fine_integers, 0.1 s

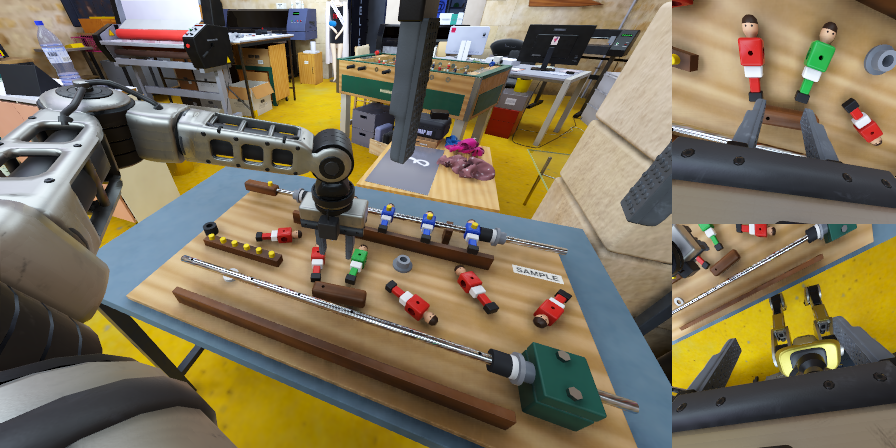R 277 37 417, 0 0 -100, 0 -100 0, 110. L 424 245 116, 9 2 -100, 30 -95 1, 43. Base. Head 33 39. Camera 112 46 482, 66 42 -63, 54 -84 0
27677,3696,41744,-31401,-3,-10,11000,42413,24529,11555,-30930,-4831,-1443,4270,0,0,0,5680,6810

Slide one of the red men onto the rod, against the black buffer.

27686,3710,41744,-31407,-2,-2,11000,42755,28624,9360,-30458,-7669,-192,4270,0,-3,-1,5686,6791
